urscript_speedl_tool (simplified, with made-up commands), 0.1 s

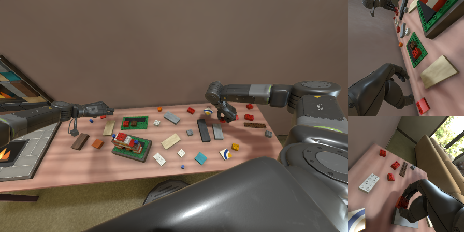R 287 592 409, -1 100 0, 97 1 -24, 26, tips 15 26 124, 24 67 125, 6 67 125, -10 41 58, -21 40 53. L -405 594 445, -13 84 52, -97 1 -25, 43, tips 14 -18 124, 24 -75 125, 7 -76 126, -10 -41 66, -21 -39 60. Base. Head -20 54. Camera 663, 0 81 59, 100 0 0

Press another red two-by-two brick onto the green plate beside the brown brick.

right: speedl(in_tool([-0.030, -0.183, -0.019, 0.01, -0.01, -0.69]), a=5)
right: rq_move(225)
right: set_thumb([0.000, 0.000, 0.000])
right: set_index([0.000, 0.000, 0.000])
right: set_middle([0.000, 0.000, 0.000])
right: set_ring([0.000, 0.000, 0.000])
right: set_little([0.000, 0.000, 0.000])
left: speedl(in_tool([0.000, 0.000, 0.000, 0.00, 0.00, 0.00]), a=5)
left: rq_move(141)
left: set_thumb([0.000, 0.000, 0.000])
left: set_index([0.000, 0.000, 0.000])
left: set_middle([0.000, 0.000, 0.000])
left: set_ring([0.000, 0.000, 0.000])
left: set_little([0.000, 0.000, 0.000])
set_base([0.000, 0.000, 0.00])
set_head([0.00, 0.00])
